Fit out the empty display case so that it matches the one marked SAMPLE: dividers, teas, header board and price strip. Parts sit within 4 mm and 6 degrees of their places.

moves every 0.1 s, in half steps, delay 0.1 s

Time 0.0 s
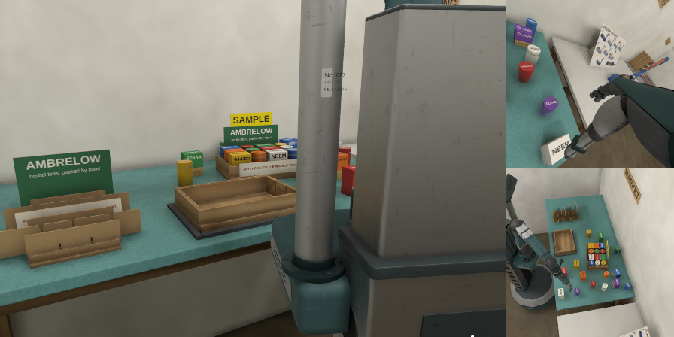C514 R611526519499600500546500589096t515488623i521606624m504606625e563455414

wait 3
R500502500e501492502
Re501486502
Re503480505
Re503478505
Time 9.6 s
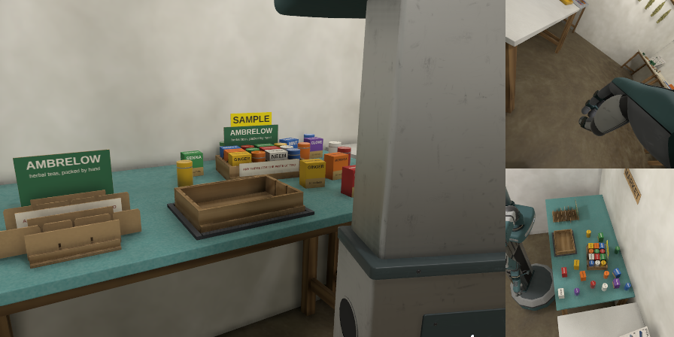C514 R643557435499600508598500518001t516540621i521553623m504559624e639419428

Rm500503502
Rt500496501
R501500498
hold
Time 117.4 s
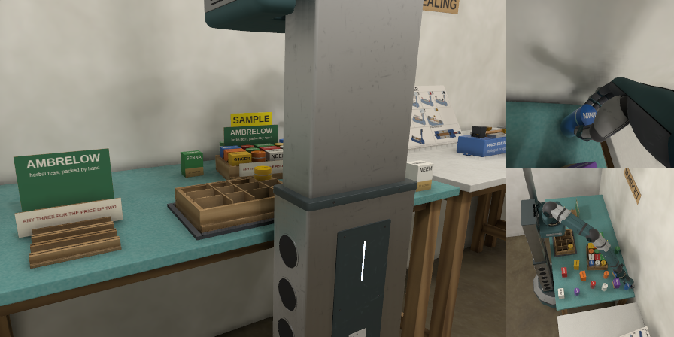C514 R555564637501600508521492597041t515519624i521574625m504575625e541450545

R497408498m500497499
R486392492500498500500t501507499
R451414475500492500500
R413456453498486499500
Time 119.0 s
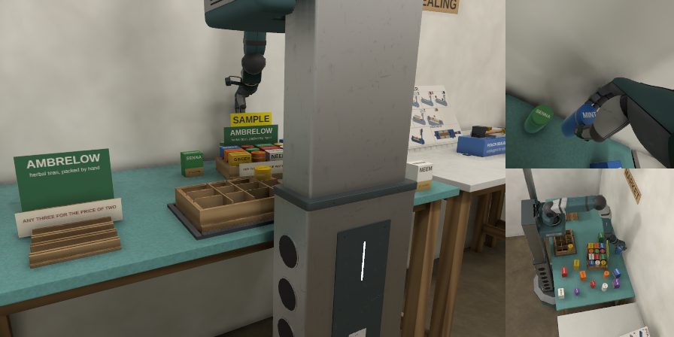C514 R483541598497600508474491596040t515519624i521574626m504575625e505407542

R382500434500474500500
R385498430499474502500
R391498422500474500500
R400498410500474500500
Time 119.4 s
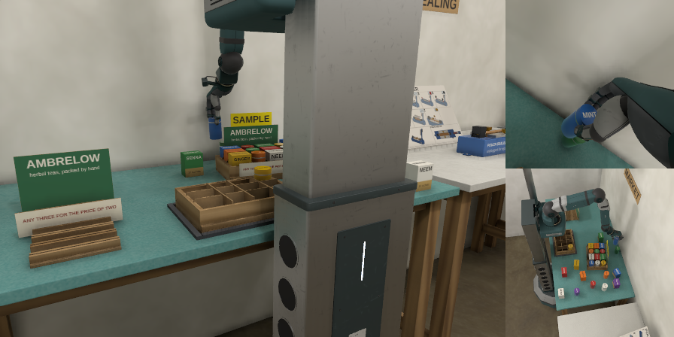C514 R459541584495600508456491589040t515519624i521574626m504575625e490406536

R411498399500474500500
R424500389498474499500
R433500383500474500500
R441498379499474502500
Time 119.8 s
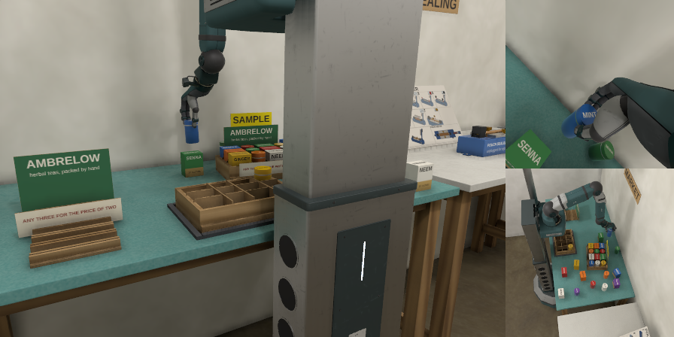C514 R443541563495600506439492579040t515519624i521574626m504575625e477404528

R448498377499474502500
R453500373498472499500
R461500370498470499500
R470498368500472500500
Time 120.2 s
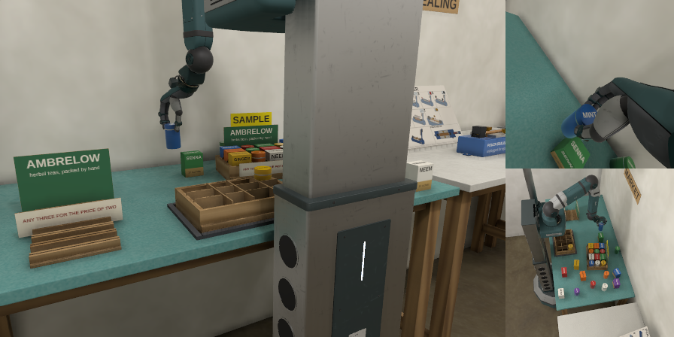C514 R433540537493600505425492565040t515519624i521574626m504575625e466402517

R480498369499472502500
R488498367499470502500
R495498378500472500500
R499500396498476499500
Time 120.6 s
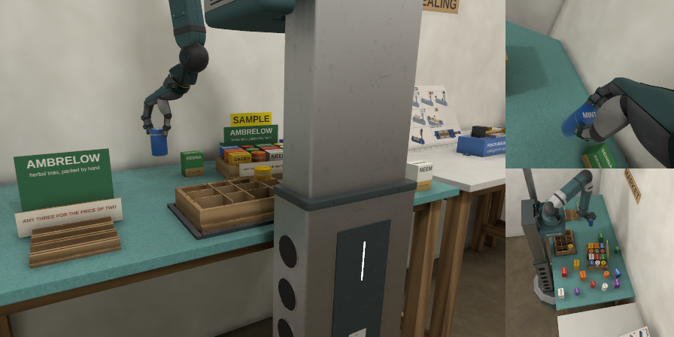C514 R429540511492600504413491548040t515519624i521574626m504575625e456402503

R500500422497482500500
R500500444499488502500
R500500470500492500500
hold
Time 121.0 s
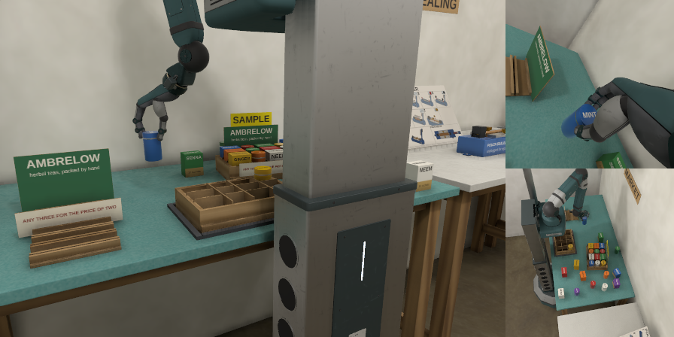C514 R430540496492600502408491537040t515519624i521574626m504575625e451403493

Ri499494498m501497500
hold
hold
B498500496
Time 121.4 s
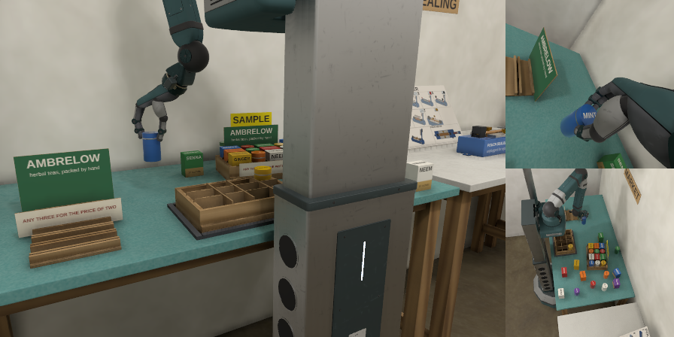C514 R430540496492600502407492537040t515519624i521574625m504575625e450403492

B496500489
B492500479
B489500470
B486501461
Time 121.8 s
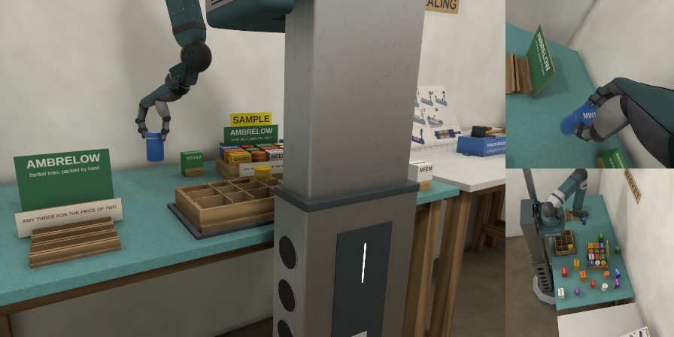C514 R432540497492600503409492540040t515519624i521574625m504575625e452403493

R502498501 B484501453
R502500501500502500500 B481501446
R502500501 B478501440
B476502434
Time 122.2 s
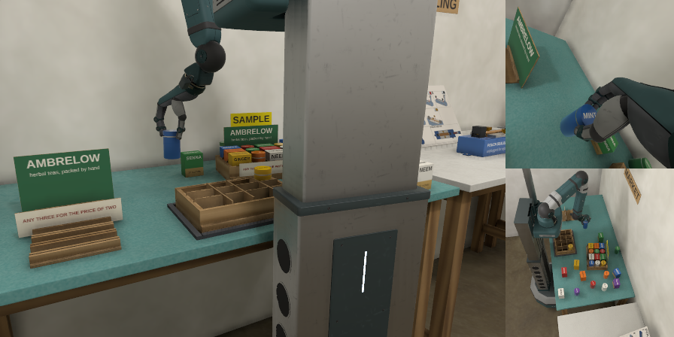C514 R443540505493600504415492553040t515519624i521574625m504575625e461403497

B474502429
B472502424
B470502421
B469503416
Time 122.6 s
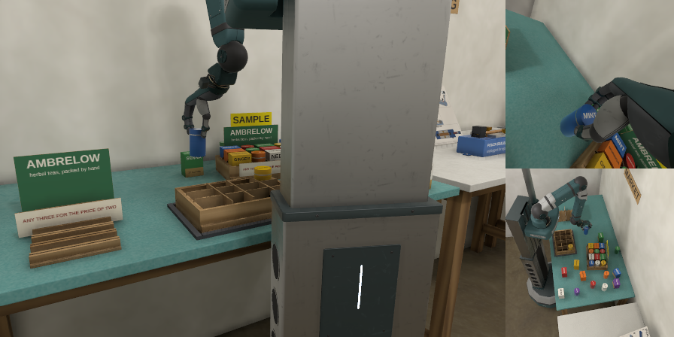C514 R461540512493600505428492569040t515519624i521574625m504575625e476403500

B469503414
B469503414
B468503415
B468503416
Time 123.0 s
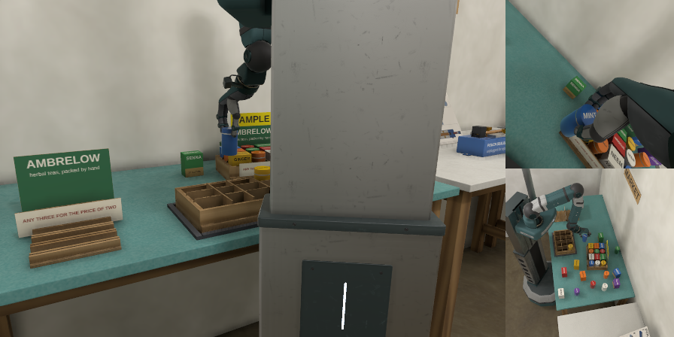C514 R483540515495600507448492585040t515519624i521574625m504575625e495403500

B469503417
B470503420
B471503424
B473502428
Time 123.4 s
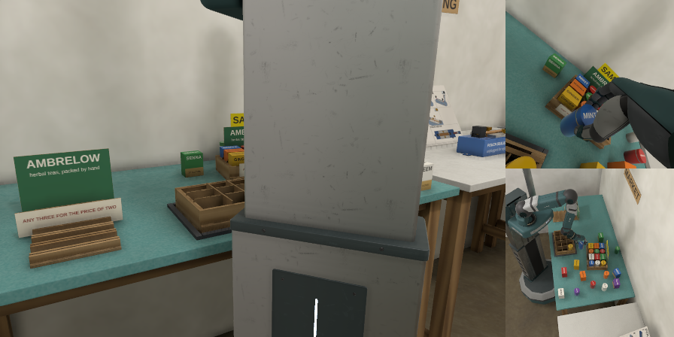C514 R505540513497600508470492595040t515519624i521574625m504575625e513403495

B475502433
B476502437
B478502443
B481502450
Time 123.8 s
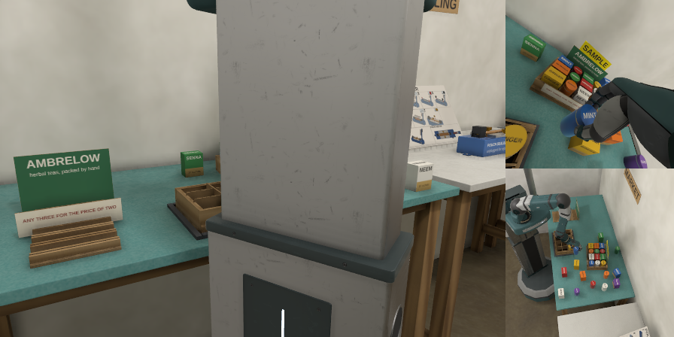C514 R522540507498600508489492599040t515519624i521574625m504575625e527403488

R500500500500500500500i500496500 B485501458
B487501465
B490501473
R500498500 B493501480
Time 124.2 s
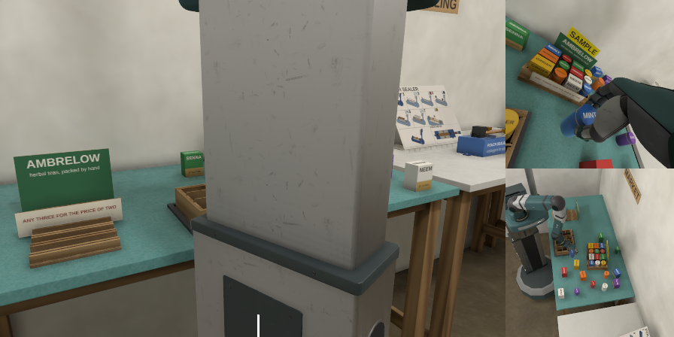C514 R531540502499600508501492600040t515519624i521574625m504575625e534403482

B497501490
R498500501 B496501494
B486501494
B471501490
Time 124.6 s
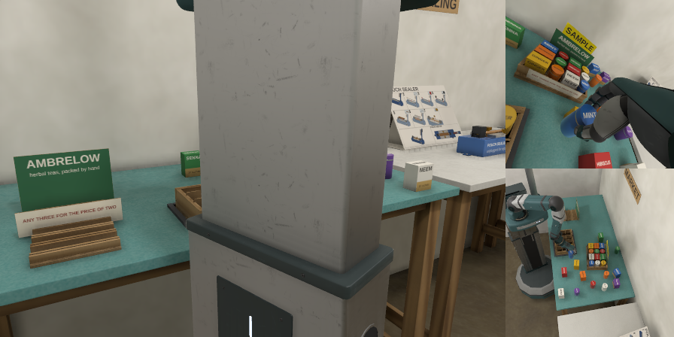C514 R533540500499600508504492600040t515519624i521574625m504575625e536403480

B456501489
B446501487
B440501485
B441501484
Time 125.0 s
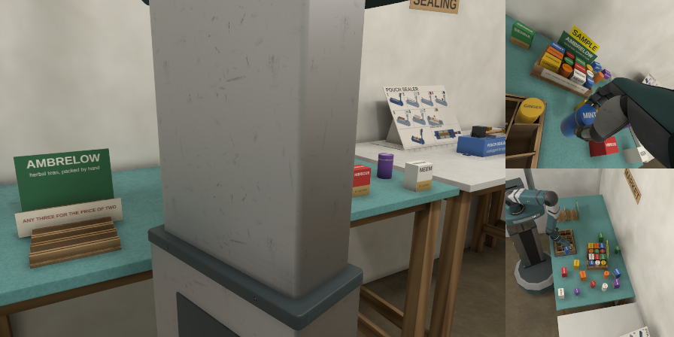C514 R525540486500600508509492599040t515519624i521574625m504575625e529403467

B446501485
B455501488
B467500492
B482500498
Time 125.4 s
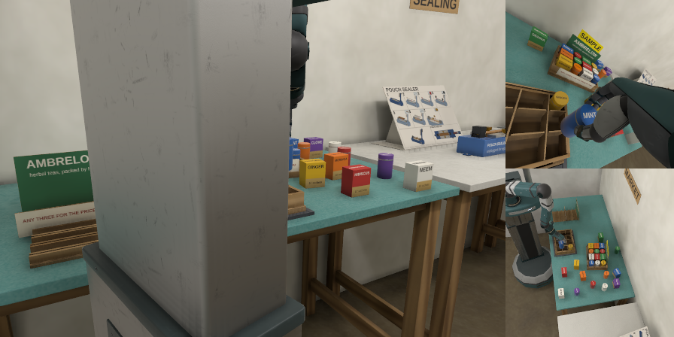C514 R514540470500600509514491599040t515519624i521574625m504575625e517403451

hold
hold
hold
hold
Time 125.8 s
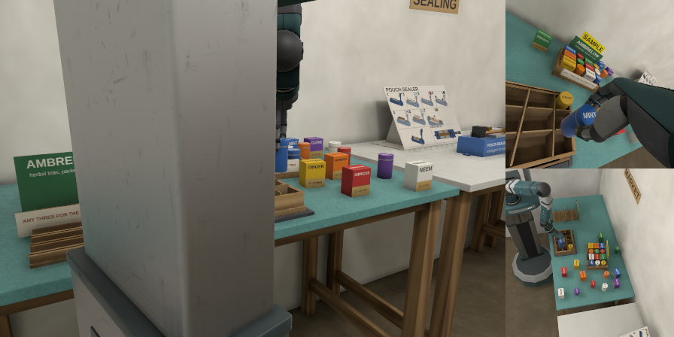C514 R512540469500600508513492599040t515519624i521574625m504575625e513403448

hold
hold
hold
hold
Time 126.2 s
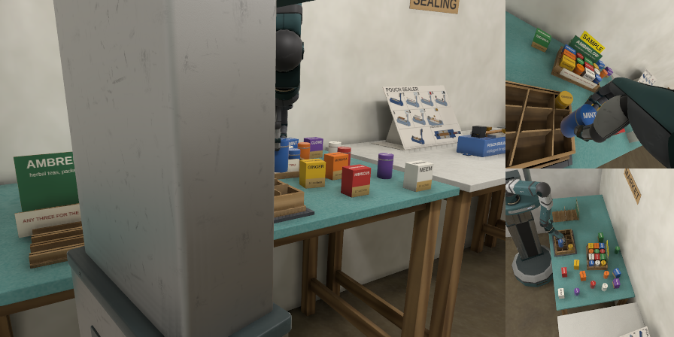C514 R512540469500600508514492599040t515519624i521574625m504575625e514403448

hold
R505508493500504500500
R513516487501506502500
R521526481500510503500
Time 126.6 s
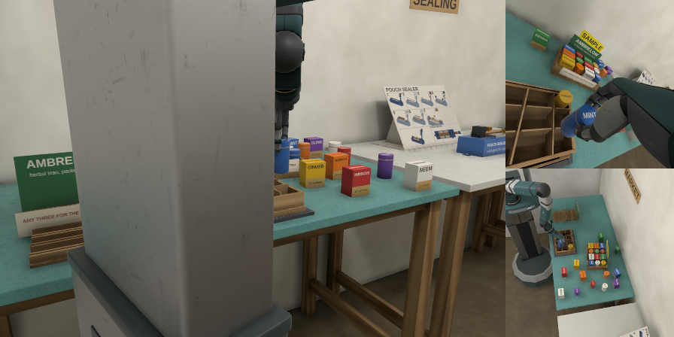C514 R513541468500600509515492598040t515519624i521574625m504575625e514403448

R522530480500512503500
R514534486
R506536495
R503542500
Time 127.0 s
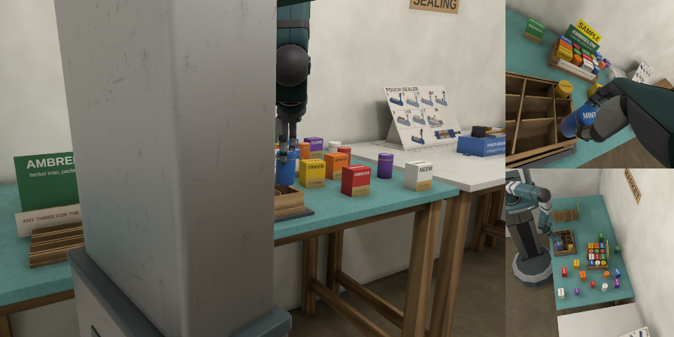C514 R517548465498600509521492597040t515519624i521574625m504575625e518410449

R502548499
R502550499
R500546500
R500536500
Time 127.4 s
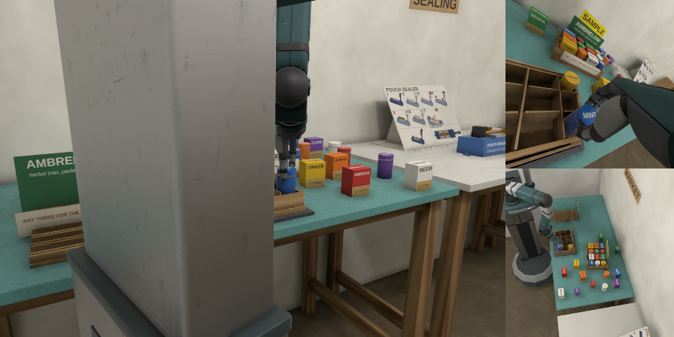C514 R517558465499600508521492597040t515519624i521574625m504575625e519421451

R500526500
R499514498
R500504500
hold
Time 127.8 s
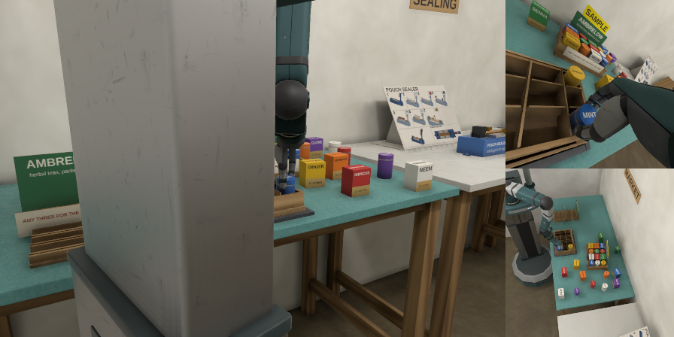C514 R516562465499600509521492597040t516519624i521574625m504575625e519427452

hold
Rt500506499i500496499m499498499
Rt500502500i500499500m500499500
Rt500499500i500501500m500501500
Rt500497500i500503500m501504500
Rt500496500i500505500m500505500
Rm500504500
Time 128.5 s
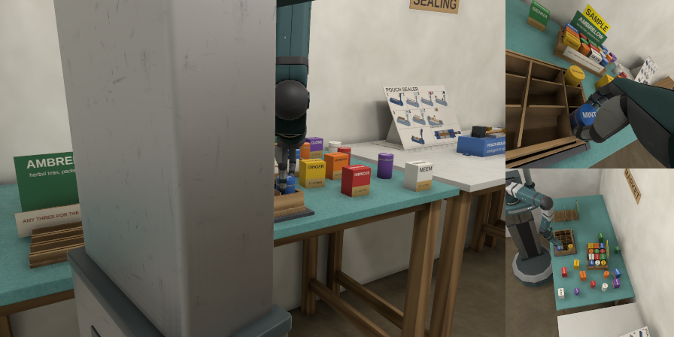C514 R517562465499600509521492597045t516517624i521576625m505577625e519427452

hold
Rt500499500
R500496500t499499500
R500474500
R504452505
